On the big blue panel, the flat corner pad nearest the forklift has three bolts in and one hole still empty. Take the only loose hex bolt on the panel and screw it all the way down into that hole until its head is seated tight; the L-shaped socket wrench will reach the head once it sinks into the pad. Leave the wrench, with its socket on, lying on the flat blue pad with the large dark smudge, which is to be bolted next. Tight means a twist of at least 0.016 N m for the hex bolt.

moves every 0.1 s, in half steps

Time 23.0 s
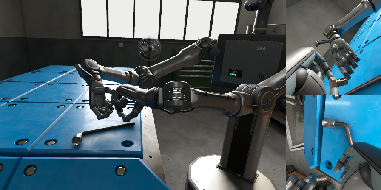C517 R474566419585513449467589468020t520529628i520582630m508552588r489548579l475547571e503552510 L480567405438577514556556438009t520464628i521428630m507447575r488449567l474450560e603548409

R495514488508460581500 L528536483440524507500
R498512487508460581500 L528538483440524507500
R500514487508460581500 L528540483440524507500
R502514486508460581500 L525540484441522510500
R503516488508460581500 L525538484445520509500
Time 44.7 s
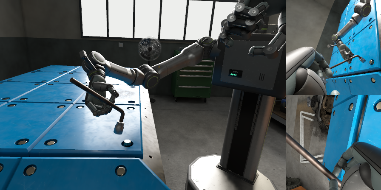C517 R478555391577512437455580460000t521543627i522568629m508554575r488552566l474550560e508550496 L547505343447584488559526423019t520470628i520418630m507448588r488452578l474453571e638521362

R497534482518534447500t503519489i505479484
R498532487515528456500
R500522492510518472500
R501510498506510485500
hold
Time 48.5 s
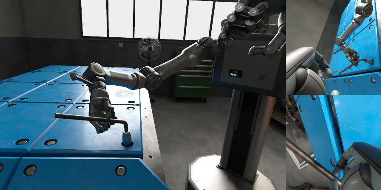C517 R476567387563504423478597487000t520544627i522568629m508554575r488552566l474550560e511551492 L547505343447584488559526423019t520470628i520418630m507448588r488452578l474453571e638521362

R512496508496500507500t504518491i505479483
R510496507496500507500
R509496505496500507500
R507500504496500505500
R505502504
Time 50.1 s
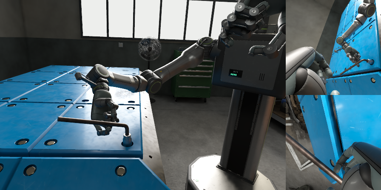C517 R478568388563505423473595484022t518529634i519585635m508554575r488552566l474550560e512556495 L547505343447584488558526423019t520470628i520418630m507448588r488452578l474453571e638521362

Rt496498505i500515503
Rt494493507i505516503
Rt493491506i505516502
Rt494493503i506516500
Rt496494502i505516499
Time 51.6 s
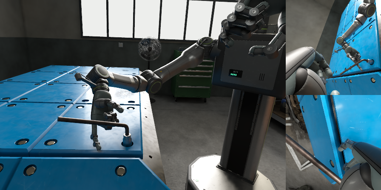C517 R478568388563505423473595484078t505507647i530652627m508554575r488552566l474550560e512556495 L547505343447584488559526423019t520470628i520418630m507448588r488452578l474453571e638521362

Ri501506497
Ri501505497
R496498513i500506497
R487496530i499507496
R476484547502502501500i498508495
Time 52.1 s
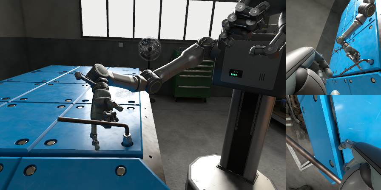C517 R477568389563505423473595483081t505507647i532657626m508554575r488552566l474550560e511556496 L548505343447584488558526423019t520470628i520418630m507448588r488452578l474453571e638521362

R471466558505502497500i497510492
R474442553510504495500i497512489
R483418537515504492500i499510489
R495398517520504489500i502504497
R505392504522504488500
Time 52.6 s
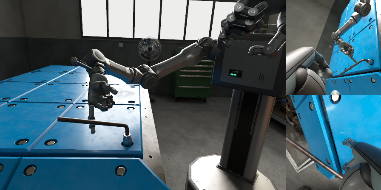C517 R472556398561508421476597492088t505507647i529672612m508554575r488552566l474550560e506550501 L547505343447584488559526423019t520470628i520418630m507448588r488452578l474453571e638521362

R517396490522504488500i503499503
R532406476522504490500
R549426460520504489500i501499501
R564448446517502492500i500501499
R573472436512502493500i500501499
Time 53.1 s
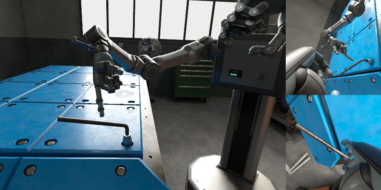C517 R480538391559516421485598509088t505507647i532672614m508554575r488552566l474550560e506536491 L547505343447584488559526423019t520470628i520418630m507448588r488452578l474453571e638521362

R578486431510502495500i500499500
R573502436510502495500i500500499
R564520444507502496500i500499500
R547538460505502497500
R527552479
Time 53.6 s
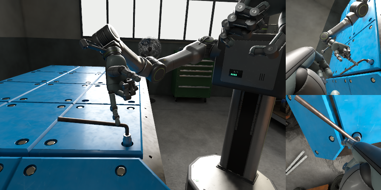C517 R493541378559519421488598515087t505507647i532671615m508554575r488552566l474550560e514537480 L548505343447584488559526423019t520470628i520418630m507448588r488452578l474453571e638521362

R502548499
R483530514500500500500
R471510527
R465500542
R466500559i500501500
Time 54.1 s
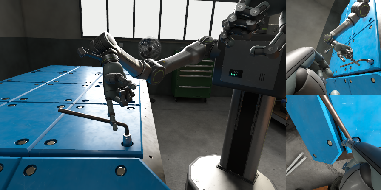C517 R489546382559519421488598515087t505507647i532670616m508554575r488552566l474550560e513540482 L548505343447584488559526423019t520470628i520418630m507448588r488452578l474453571e638521362

R475498578i500500501
R497498591
R526498597i500501499
R557500590i499503496
R589498567
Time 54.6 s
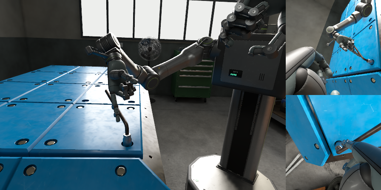C517 R490547399558519421488598515087t505507647i532670616m508554575r488552566l474550560e509551496 L547505343447584488558526423019t520470628i520418630m507448588r488452578l474453571e638521362

R609498532i499503495
R615498485i499501497
R604498443i499499500
R575498407i499496505
R536496392i500496507
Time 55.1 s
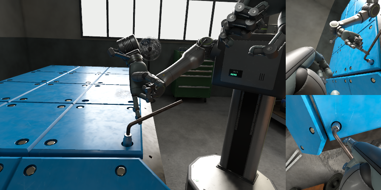C517 R512547393558519421488598515088t505507647i530673612m508554575r488552566l474550560e517561492 L547505343447584488558526423019t520470628i520418630m507448588r488452578l474453571e638521362

R488496390i503495507
R450498408i504495507
R416498438i502499502
R397498474i500501498
R390498520i499504495
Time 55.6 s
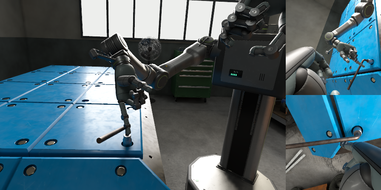C517 R499547377560519422489598515086t505507647i532667620m508554575r488552566l474550560e518546479 L548505343447584488559526423019t520470628i520418630m507448588r488452578l474453571e638522362

R401498561i499505494
R428498596i500505494
R465500613i500505494
R512500610i501505494
R551498596i501504494
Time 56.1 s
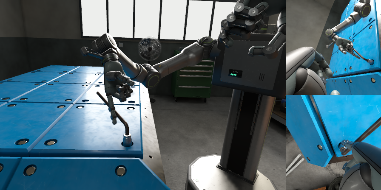C517 R489547397558519421488598515089t505507647i532673613m508554575r488552566l474550560e509547493 L547505343447584488558526423019t520470628i520418630m507448588r488452578l474453571e638522362

R589498567i501501498
R611498534
R614500487i500503497
R605498447i500505494
R574498411i498505493
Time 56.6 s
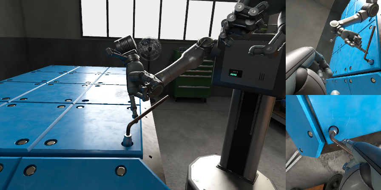C517 R510547398558519421488598515090t505507647i532676609m508554575r488552566l474550560e514562496 L547505343447584488559526423019t520470628i520418630m507448588r488452578l474453571e638521362

R538496392i499500500
R491498393i501499501
R455498406i503498503
R418498437i505496505
R396498472i504494507
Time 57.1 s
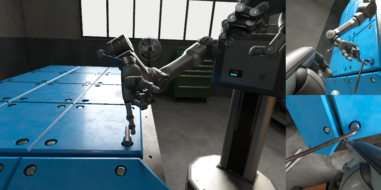C517 R506548379560519422489598515089t505507647i533674611m508554575r488552566l474550560e519550480 L547505343447584488559526423019t520470628i520418630m507448588r488452578l474453571e638521362

R389498518i502496505
R398496558i499497503
R427496593i497499501
R465498615i495501498
R511500614i494504495
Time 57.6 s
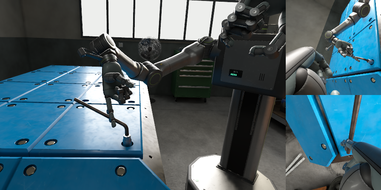C517 R487547392559519421488598515087t505507647i531669616m508554575r488552566l474550560e510544488 L547505343447584488558526423019t520470628i520418630m507448588r488452578l474453571e638522362

R550500600i494505493
R584498568i500502498
R609498534i503499502
R615498490i504498503
R607498448i503496505
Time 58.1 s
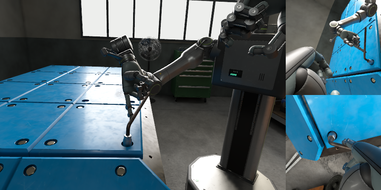C517 R503548403558520421488598515089t505507647i531673612m508554575r488552566l474550560e512560499 L547505343447584488558526423019t520470628i520418630m507448588r488452578l474453571e638521362

R578498412i502494507
R538496390i503493508
R494496390i502493507
R455498406i501496504
R421498435i499503497
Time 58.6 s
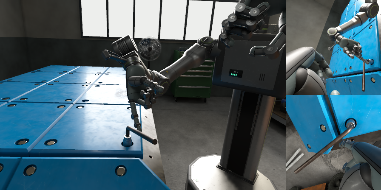C517 R510548382560519422488598515085t505507647i534665622m508554575r488552566l474550560e520555482 L548505343447584488559526423019t520470628i520418630m507448588r488452578l474453571e638521362

R398498472i498505495
R390498514i498505495
R400498558
R422500590i502503496
R461500612i503504494
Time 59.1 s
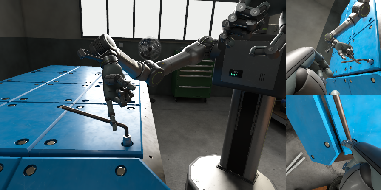C517 R488548387559519422488598515088t505507647i532671615m508554575r488552566l474550560e512542484 L548505343447584488559526423019t520470628i520418630m507448588r488452578l474453571e638522362

R496498605
R512498572i500500499
Ri499498503
R506498508
Ri499499502
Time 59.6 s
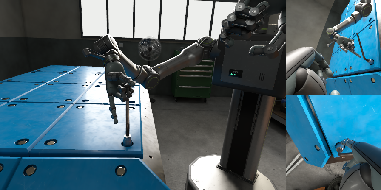C517 R488548398559519421488598515088t505507647i532671615m508554575r488552566l474550560e509550496 L547505343447584488559526423019t520470628i520418630m507448588r488452578l474453571e638521362

hold
hold
hold
R518496518
R537496531500498500500
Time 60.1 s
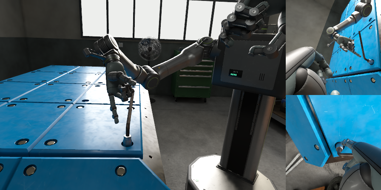C517 R490548399559519421488598515088t505507647i532671615m508554575r488552566l474550560e509551496 L547505343447584488558526423019t520470628i520418630m507448588r488452578l474453571e638521362

R566496538
R586496527
R601498496
R604498464
R588498426i496497504
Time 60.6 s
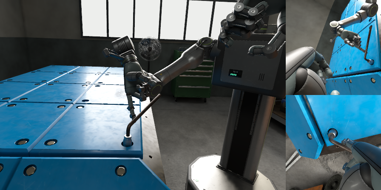C517 R508548400559519422488598515088t505507647i532672613m508554575r488552566l474550560e513561498 L547505343447584488559526423019t520470628i520418630m507448588r488452578l474453571e638521362

R558496400i497495505
R512496389i497494506
R470498395i500495505
R431498422i502500500
R408498452500502500500i503503497
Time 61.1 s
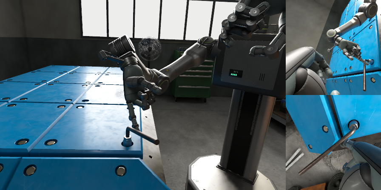C517 R506548379561519423489598515086t505507647i529667619m508554575r488552566l474550560e520552481 L548505343447584488559526423019t520470628i520418630m507448588r488452578l474453571e638521362

R393498496i502504496
R392498533i505506494
R410500574i508507492
R437502601i511509488
R482502613i508504494
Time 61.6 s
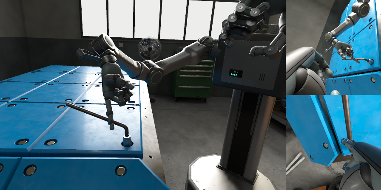C517 R487548389559519422489598515090t505507647i538675609m508554575r488552566l474550560e511542486 L547506343447584488559526423019t520470628i520418630m507448588r488452578l474453571e638522362

R524498609i502504494
R566496588i495499502
R597498561i491498503
R613498520i487498504
R616498480i487497504
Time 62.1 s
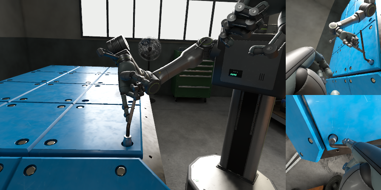C517 R502548403558519421488598515090t505507647i530675610m508554575r488552566l474550560e511559500 L547505343447584488558526423019t520470628i520418630m507448588r488452578l474453571e638521362

R596498436i488494506
R567498405i495495505
R523496392i505498502
R483496395i513497504
R442496414i513497504
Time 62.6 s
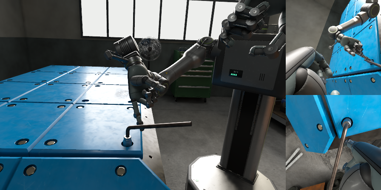C517 R510548383560519422489598515087t505507647i528670616m508554575r488552566l474550560e520557484 L548505343447584488559526423019t520470628i520418630m507448588r488452578l474453571e638521362

R412496443i513496504
R395498482i512498501
R393498525i508501498
R406500566i502506494
R434498597i493509490
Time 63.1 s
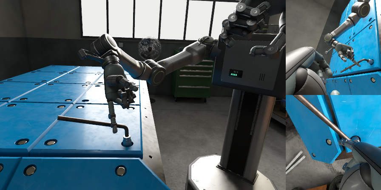C517 R491548381560519422489598515086t505507647i540668618m508554575r488552566l474550560e514541482 L548505343447584488559526423019t520470628i520418630m507448588r488452578l474453571e638522362

R473500613i488510488
R516500611i488505493
R553500597i488505493
R589498566i495502497
R612498530i502497503
